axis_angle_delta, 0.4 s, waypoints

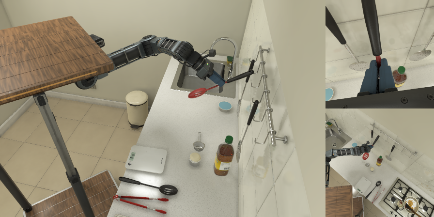R 811 -482 524, 53 -63 -56, -74 -67 6, 8. Camera 96 -1115 1179, 40 63 -67, 85 -53 1

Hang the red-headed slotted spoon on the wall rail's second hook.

position: 3.4 -3.6 -4.7; rotation: -0.72 -0.69 -0.01 25.1; gripper: 0.0
